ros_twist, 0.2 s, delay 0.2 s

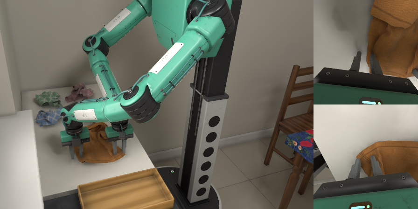R 377 120 801, 0 1 -100, 100 1 0, 28. L 556 94 801, -1 0 -100, -100 0 1, 24. Base. Camera 679 1141 1633, -36 -80 -49, -92 38 7

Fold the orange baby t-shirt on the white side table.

right_twist: {linear: {x: 0.000, y: 0.004, z: -0.013}, angular: {x: 0.00, y: 0.00, z: 0.00}}
right_gripper: {position: 0.031}
left_twist: {linear: {x: 0.000, y: 0.000, z: 0.000}, angular: {x: 0.00, y: 0.00, z: 0.00}}
left_gripper: {position: 0.024}
cmd_vel: {linear: {x: 0.000, y: 0.000}, angular: {z: 0.00}}
